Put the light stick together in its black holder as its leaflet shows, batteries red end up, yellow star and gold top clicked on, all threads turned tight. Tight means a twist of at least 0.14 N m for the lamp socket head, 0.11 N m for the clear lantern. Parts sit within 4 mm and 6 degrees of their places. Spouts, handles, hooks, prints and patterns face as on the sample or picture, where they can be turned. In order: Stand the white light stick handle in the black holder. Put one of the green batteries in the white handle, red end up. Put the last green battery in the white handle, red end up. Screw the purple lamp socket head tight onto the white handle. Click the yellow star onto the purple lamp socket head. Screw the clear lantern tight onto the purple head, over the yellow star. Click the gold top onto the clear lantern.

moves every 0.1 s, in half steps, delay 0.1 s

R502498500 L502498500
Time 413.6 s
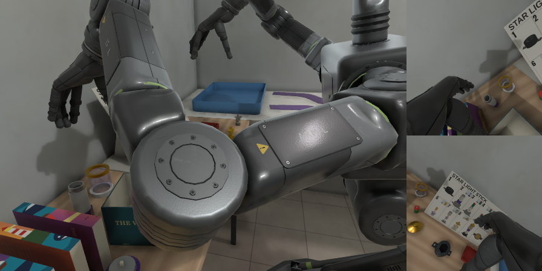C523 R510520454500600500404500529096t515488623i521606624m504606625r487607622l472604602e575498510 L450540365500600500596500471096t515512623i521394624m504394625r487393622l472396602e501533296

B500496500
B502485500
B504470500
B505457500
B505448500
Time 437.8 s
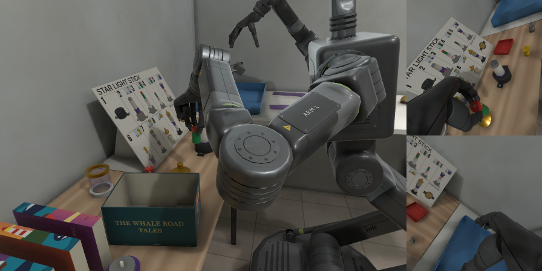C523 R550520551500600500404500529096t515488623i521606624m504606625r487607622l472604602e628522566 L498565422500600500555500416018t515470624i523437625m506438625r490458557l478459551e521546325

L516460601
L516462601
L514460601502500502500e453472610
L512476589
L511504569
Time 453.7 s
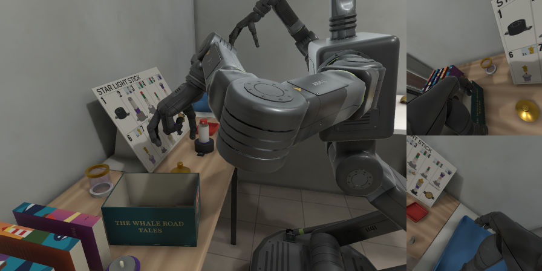C523 R550520551500600500404500529096t515488623i521606624m504606625r487607622l472604602e628522566 L485562389499600502594500534072t515497624i524410625m506410625r490460566l478461559e522528322

L474500397498468500500
L476500397498466500500
L476500401500466500500
L474498399500466500500
L474498399498466500500
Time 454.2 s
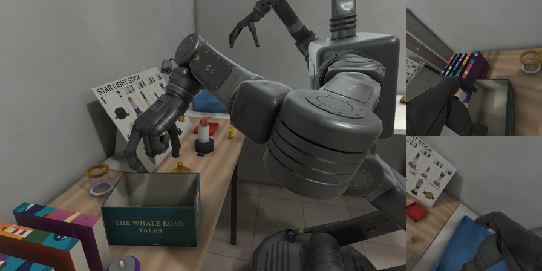C523 R550520551500600500404500529096t515488623i521606624m504606625r487607622l472604602e628522566 L479562365500600501581499559072t515497624i524410625m506410625r490460566l478461559e535529310

L474500401498466500500
L476500401498468500500
L476502401498468500500
L476520405498468500500
L478540415500472502500
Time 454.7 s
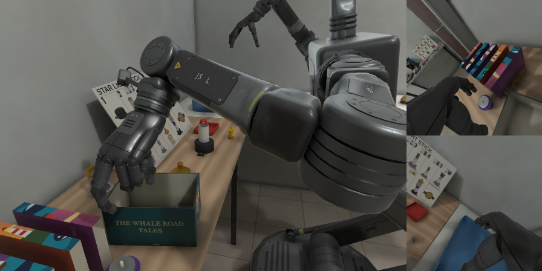C523 R550520551500600500404500529096t515488623i521606624m504606625r487607622l472604602e628522566 L471563335501600500557499582072t515497624i524410625m506410625r490460566l478461559e544529305

L485560437500480502500
L492568462498488500500
L497560484498494500500
L500540496
L502518502
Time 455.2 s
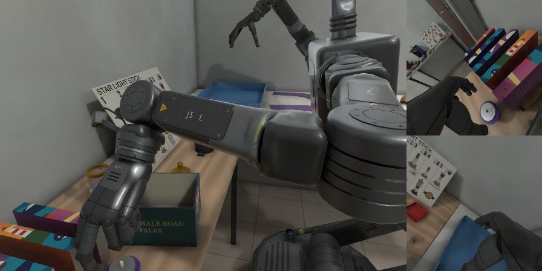C523 R550520550500600500404500529096t515488623i521606624m504606625r487607622l472604602e628522566 L468578323500600500545500589072t515497624i524410625m506410625r490460566l478461559e547531304

hold
hold
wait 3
L498498502
hold
hold
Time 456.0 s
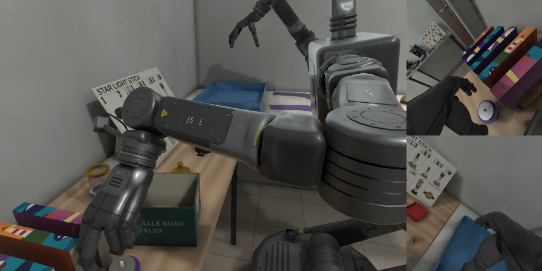C523 R550520550500600500404500529096t515488623i521606624m504606625r487607622l472604602e628522566 L468580323500600500545500589072t515497624i524410625m506410625r490460566l478461559e547531304

hold
L502512502
L502526502
L502540502
L500546500
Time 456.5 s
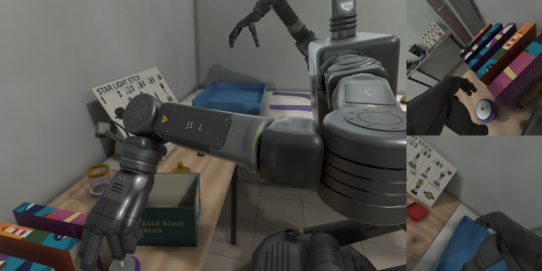C523 R550520550500600500404500529096t515488623i521606624m504606625r487607622l472604602e628522566 L468583324500600500545500589072t515497624i524410625m506410625r490460566l478461559e547532304

L500544500
L500532500
L502518500
L502504500
hold
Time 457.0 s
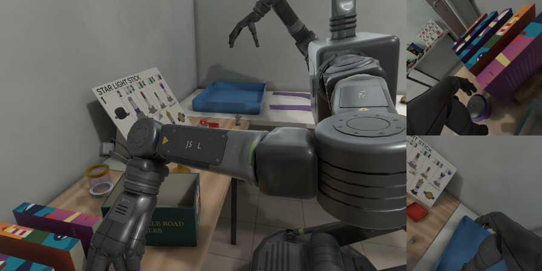C523 R550520550500600500404500529096t515488623i521606624m504606625r487607622l472604602e628522566 L468592324500600500545500589072t515497624i524410625m506410625r490460566l478461559e546533304

hold
Lt500495500i500506500m500505500
hold
Li500505500m500505500
Lt500496500i500505500m500505500
Lt500496500i500505500m500505500
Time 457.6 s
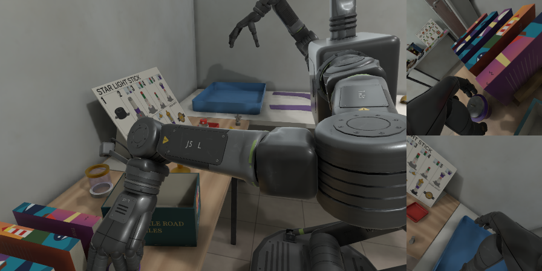C523 R550520550500600500404500529096t515488623i521606624m504606625r487607622l472604602e628522566 L468592324500600500545500589061t515492624i524416625m506415625r490460566l478461559e546533304

Lt500496500i500505500m500505500
Lt500496500i500505500m500505500
Lt500501500i499500500m500505500
Lt500496500i499502500m500501500
Lt501487499i499505500m500504499r500500498l501500498
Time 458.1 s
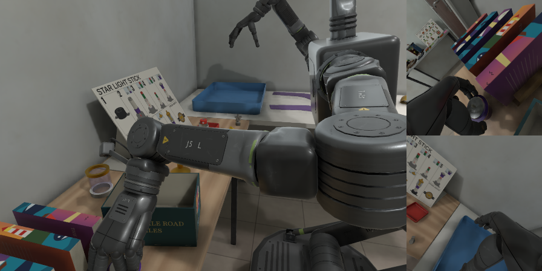C523 R550520550500600500404500529096t515488623i521606624m504606625r487607622l472604602e628522566 L468592324500600500545500589055t515491625i524421625m506421625r490460566l478461559e546533304

Lt501479497i499509499m500507498r500500497
Lt501479497i499510499m500509498l501500497
Lt501478497i499512498m500511497r500500497
L500494500r500500497l500500498
L500486500r500500497l500500498
L500474500r500500497l500499498
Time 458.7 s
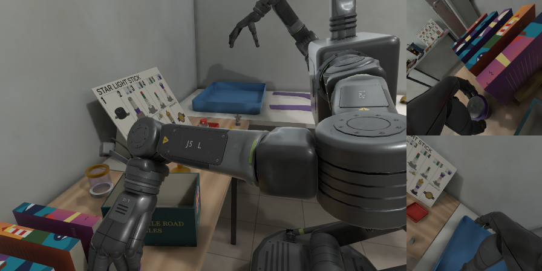C523 R550520550500600500404500529096t515488623i521606624m504606625r487607622l472604602e628522566 L468592324500600500545500589051t515488624i523421625m506421625r491460561l479461556e546533304

L502456500
L502436500m500510498r500499498l500499498
L502416502
L500400502
L502390510r499499499l500499498
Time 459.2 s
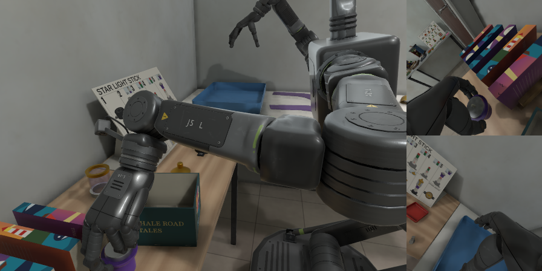C523 R550520550500600500404500529096t515488623i521606624m504606625r487607622l472604602e628522566 L468579324500600500545500589051t515488624i524422625m506421625r491459558l479459553e547532304

L507392524500502500500e480482507
L510412536500504500500
L510440542500506500500r500499499
L510464544
L510472544500504500500e482490509
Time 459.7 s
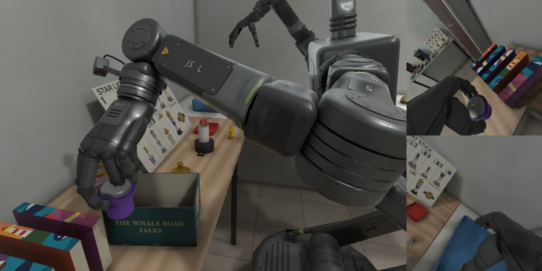C523 R550520551500600500404500529096t515488623i521606624m504606625r487607622l472604602e628522566 L470555331500600500547500588051t515488624i524422625m506421625r490458557l478458551e542528306

Re500502500 L514476555500506500500e483470511
Re500504500 L521482577500510500500e479454515
Re500504500 L526488595500512500500e473448523
L527494605500512498500e467450531
L527496607500512498500e458456538
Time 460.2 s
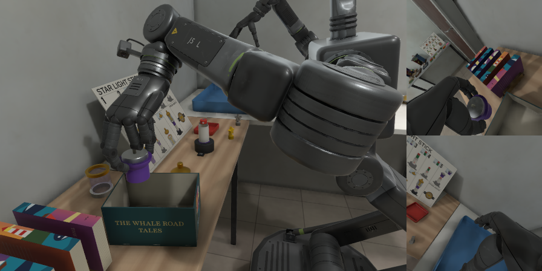C523 R550520550500600500404500529096t515488623i521606624m504606625r487607622l472604602e628523566 L474550348499600500553501585051t515488624i524422625m506421625r490458556l478458551e536520310

L527498607502512500500e456456546
L527498607502512500500e458450550
L527498605502512500500e461434562
L529498607500512498500e467420571
L529496607500512498500e472416581
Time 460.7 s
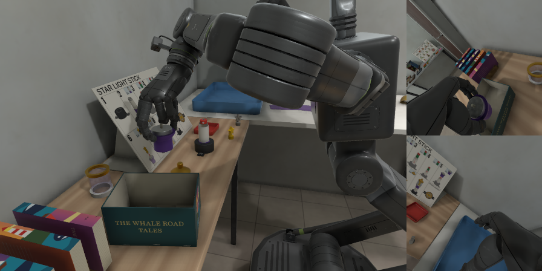C523 R550520551500600500404500529096t515488623i521606624m504606625r487607622l472604602e627523566 L481550377500600500562501578051t515488624i524422625m506421625r490458556l478458551e525506324

L527498605502512500500e480418589
L528498603502512500500e482432591
L528498603502512500500e476456593
L528498603500512500500e474472595
L528498603502512500500e478480597
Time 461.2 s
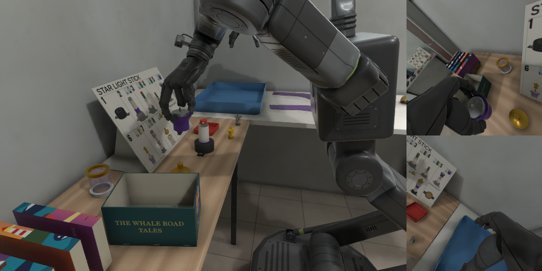C523 R550520551500600500404500529096t515488623i521606624m504606625r487607622l472604602e627523566 L489550406500600499570501571051t515488624i524422625m506421625r490458556l478458551e518487348

L527498605502514498500e494468600
L528498603502514498500e504466602
L530496603500512500500e504478602
L530498603502512500500e502494598
L526498603502512500500e504500596
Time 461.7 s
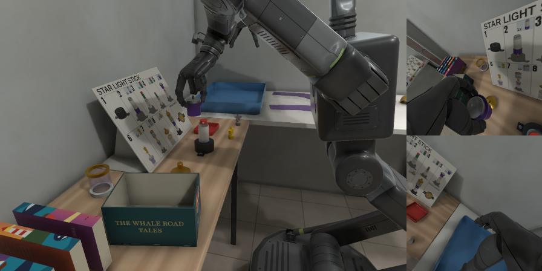C523 R550520551500600500404500529096t515488623i521606624m504606625r487607622l472604602e627523566 L496550435500600499578501562051t515488624i524422625m506421625r490458556l478458551e516480375

L524506591502512500500e504508588
L521526571502510500500e501516574
L514542545
L505540518
L502530502
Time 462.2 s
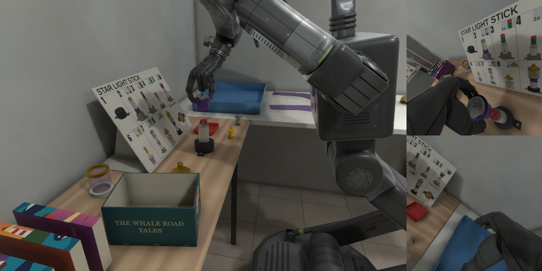C523 R550520551500600500404500529096t515488623i521606624m504606625r487607622l472604602e627523566 L502555457500600500583500555051t515488624i524422625m506421625r490458556l478458551e517482396

L500512496t503478497r500499499
hold
hold
L502498498
hold
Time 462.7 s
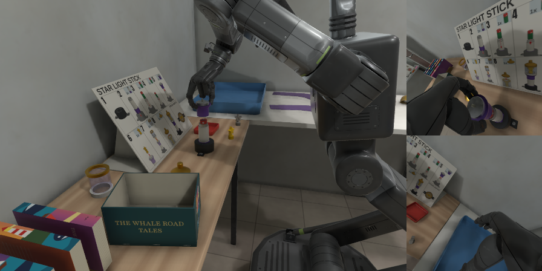C523 R550520551500600500404500529096t515488623i521606624m504606625r487607622l472604602e627523566 L502559457500600500583500555051t516488624i524422625m506422625r490457556l478458551e516484397

hold
L502498494
hold
Lt500478497
hold
hold
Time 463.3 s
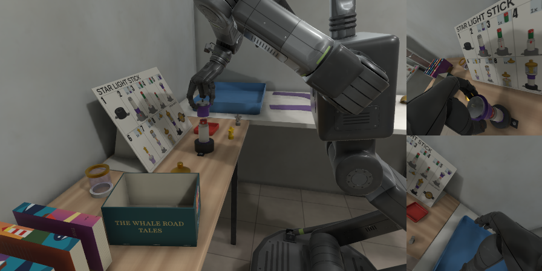C523 R550520551500600500404500529096t515488623i521606624m504606625r487607622l472604602e627523566 L502559457500600500583500555051t515488624i524422625m506422625r490457556l478458551e516484397

L500506498
L500516498500502500500
L502518498
L502516496
L502514496
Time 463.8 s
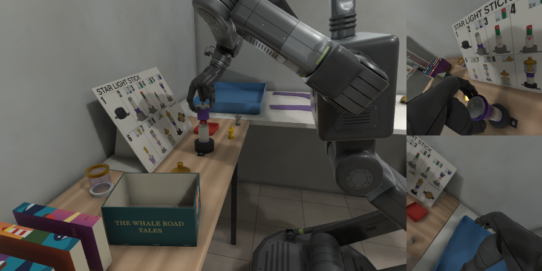C523 R550520551500600500404500529096t515488623i521606624m504606625r487607622l472604602e627523566 L502562457500600500584500555051t515488624i524422625m506422625r490457556l478458551e515486397

L500516498
L500516498
L502514498
hold
hold
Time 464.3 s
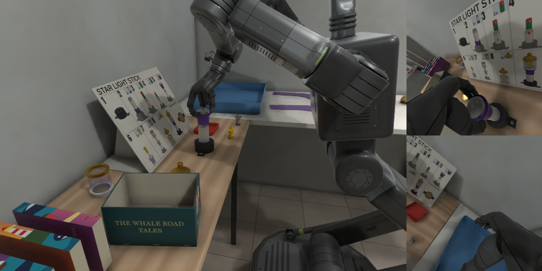C523 R550520551500600500404500529096t515488623i521606624m504606625r487607622l472604602e627523566 L502567457500600500584500555051t515488624i524422625m506422625r490457556l478458551e514488399

L500502498500520500500
L500502498502544500500e497492470
L500502496502570500500
L500502496500590500500
L500502498500600500500e486506413
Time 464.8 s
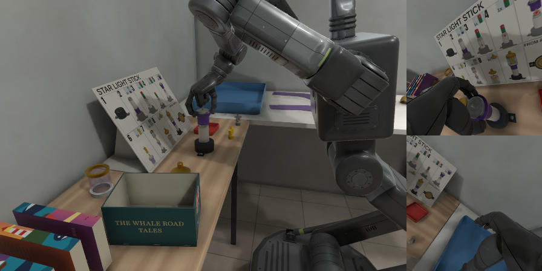C523 R550520551500600500404500529096t515488623i521606624m504606625r487607622l472604602e627523566 L502567457500600501598500520051t515488624i523422625m506422625r490457556l478458551e513487392

L500502498500604500500
L502502498500604500500
L502502498500602500500e490532407
Re506500498 L500502498500594500500
L500502498500588500500e499524442
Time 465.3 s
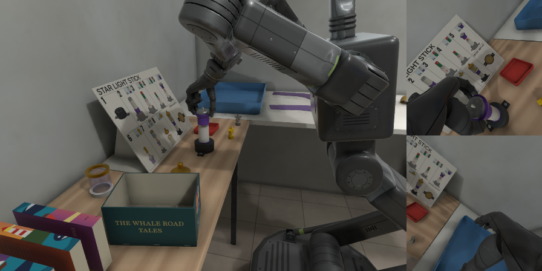C523 R550520551500600500404500529096t515488623i521606624m504606625r487607622l472604602e627523566 L502567457500600500576499434051t515488624i523422625m506422625r490457556l478458551e509492368

L502502498502580500500e500520460
L500502498502576498500
L500502498500570500500e481560473
L500502498500574500500e469602477
L500502496500578500500e466624493
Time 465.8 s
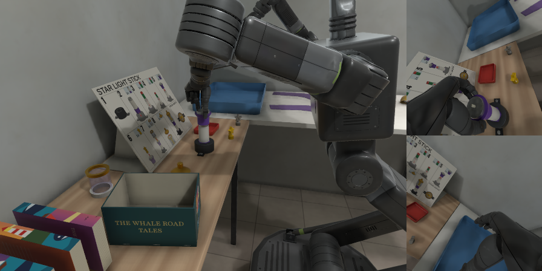C523 R550520551500600500404500529096t515488623i521606624m504606625r487607622l472604602e627523566 L502567458500600499515499401051t515488624i523422625m506422625r490457556l478458551e508500358

L500502496500582498500e473606513
L500502496500590498500
L502502498500600500500
L502502496500604500500
L500502496500602498500e488522586
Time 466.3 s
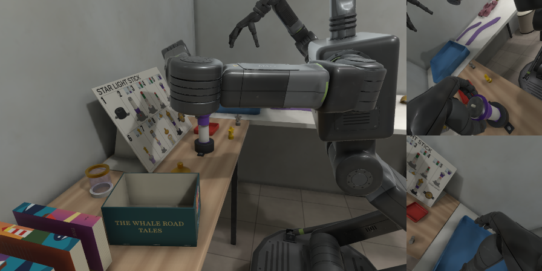C523 R550520551500600500404500529096t515488623i521606624m504606625r487607622l472604602e627523566 L502567458499600499439499421051t515488624i524422625m506422625r490457556l478458551e501524364

L500502496500602498500
L502502496500602500500e500494596
L502502496500604500500
L502502496500602500500e512482593
L500502498500604500500e520456585
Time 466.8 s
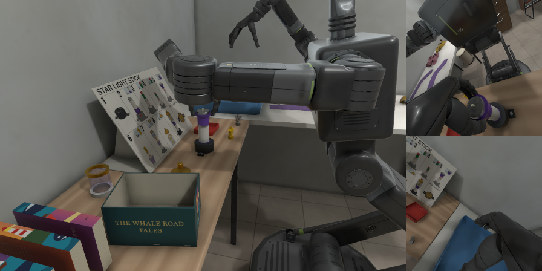C523 R550520551500600500404500529096t515488623i521606624m504606625r487607622l472604602e627523566 L502567457500600500400500502051t515488624i524422625m506422625r490457556l478458551e500526387

L500502496498598502500e523442577
L500500496498580502500e524446555
L500500498500556500500t501484498i500508499m500507499
L500502498500534500500t500495500i500502500m500502500e509488524
L500502496500516500500t500501500i500499500m500499500
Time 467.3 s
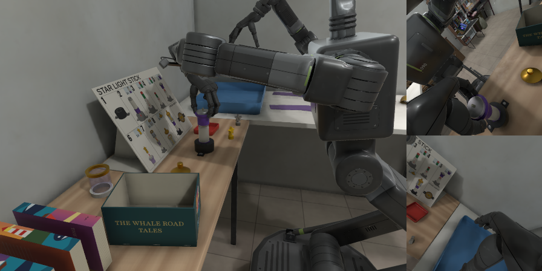C523 R550520551500600500404500529096t515488623i521606624m504606625r487607622l472604602e627522566 L502567457500600500425500566052t515488624i524421625m506421625r490457556l478458551e505515403

L500500496500506500500t500501500i500499500m500499500
Lt500501500i500498500m500498500
Lt500502500i500498500m500498500
L502498498t500505500i500495500m500494500r500501502l500501501
Lt500503500m500495500r500502504l500501503
